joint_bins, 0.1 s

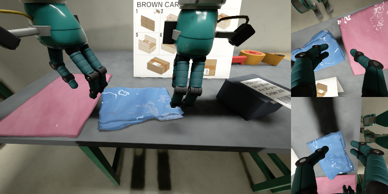R joints 84 53 -76 120 83 -83 -82, 373 -108 90, 0 0 -100, -97 23 0, 55, tips 0 -37 145, 12 36 146, -12 36 147. L joints 79 49 -67 111 81 -90 -42, 411 110 96, 0 1 -100, 49 87 1, 55, tips 0 36 145, 12 -36 147, -12 -36 146. Torso joints 474. Base. Head -7 40. Camera 192 -10 235, 76 -9 -65, -12 -99 0

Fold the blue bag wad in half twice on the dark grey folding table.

127 128 129 128 128 128 138 113 128 128 128 128 128 128 128 128 128 129 126 129 120 129 127 155 112 128 128 128 128 128 128 128 128 128 128 128 128 128 128 128
